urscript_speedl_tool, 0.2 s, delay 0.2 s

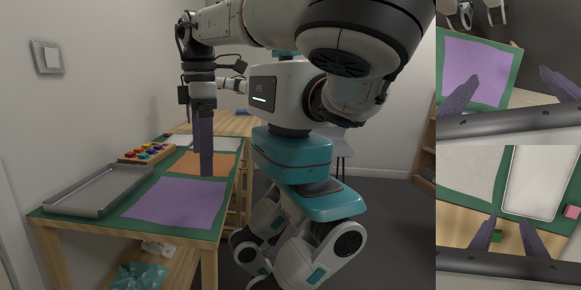R -153 266 1310, 0 100 -1, -100 0 3, 48. L -37 175 449, 0 100 0, 20 0 -98, 128. Base. Camera 357, 0 31 95, 100 1 0

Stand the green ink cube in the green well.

speedl(in_tool([-0.157, -0.054, 0.042, 0.01, 0.00, -0.11]), a=5) # right
rq_move(158) # right
speedl(in_tool([0.000, 0.000, 0.000, 0.00, 0.00, 0.00]), a=5) # left
rq_move(0) # left
set_base([0.000, 0.000, 0.00])
